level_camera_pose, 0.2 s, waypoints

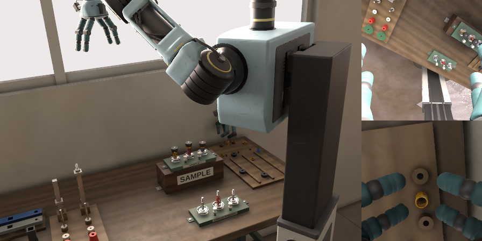R 168 720 1530, -33 94 -10, -29 0 96, 26, tips 19 -22 109, 19 21 109, -19 22 109, -19 -21 109. L -273 171 1113, 0 100 0, 60 0 80, 112, tips 19 66 131, 19 -66 131, -19 -66 131, -19 66 131. Base. Camera 777, -2 37 93, 100 5 0
R542680633467594490471500596026t500500500i500500500m500500500r500500500 L432543528500600500560500580112t500500500i500500500m500500500r500500500 B500500500

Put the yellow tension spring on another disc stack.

R542690632468594488465500594027i500500501
